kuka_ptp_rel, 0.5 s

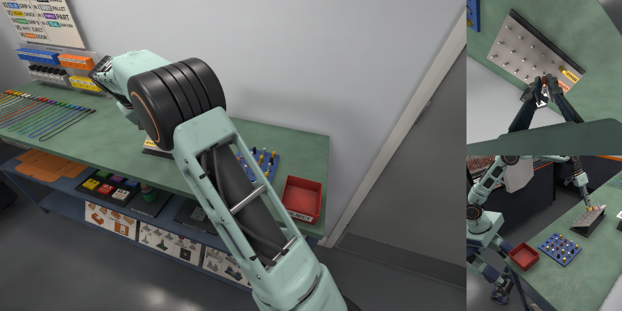R joints -36 42 -4 64 -26 59 16, 671 278 130, 46 -21 -86, -36 84 -40, 14. Torso joints 298. Base. Camera 3 123 562, 74 -11 -66, -15 -99 0

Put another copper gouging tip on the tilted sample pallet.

PTP_REL {A1 0.06, A2 1.10, A3 -0.50, A4 0.32, A5 -0.67, A6 -1.51, A7 0.52}
GRIP(0.0)
